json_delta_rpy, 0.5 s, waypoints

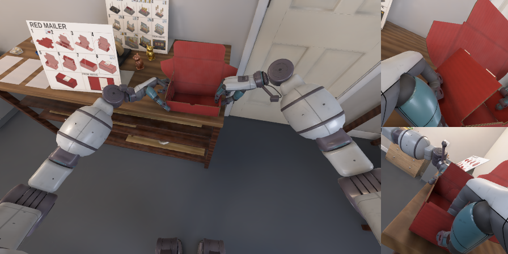R 695 -123 827, 6 37 -93, 13 92 37, 0, tips 22 46 151, 24 72 154, 9 56 79. L 728 107 823, -14 -89 -43, -98 20 -9, 86, tips 21 16 151, 30 -47 86, 10 -135 157. Base. Camera 216 2 1344, 54 2 -84, 3 -100 0

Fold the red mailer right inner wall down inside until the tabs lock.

{"right": {"position": {"x": -0.2, "y": 0.4, "z": -0.3}, "rotation": {"roll": 0.1, "pitch": 0.0, "yaw": 0.0}, "thumb": {"thumb_x": 0.3, "thumb_y": 5.8, "thumb_z": -1.8}, "index": {"index_x": 1.0, "index_y": -6.7, "index_z": -2.1}, "middle": {"middle_x": -0.1, "middle_y": -0.4, "middle_z": 0.3}}, "left": {"position": {"x": 0.0, "y": -0.4, "z": -0.8}, "grip": 0.75, "thumb": {"thumb_x": 0.8, "thumb_y": 7.0, "thumb_z": -2.3}, "index": {"index_x": 0.0, "index_y": -0.6, "index_z": -0.5}, "middle": {"middle_x": 1.5, "middle_y": 4.0, "middle_z": 0.5}}, "base": {"forward": -0.1, "left": 0.0, "turn_left": 0.0}}
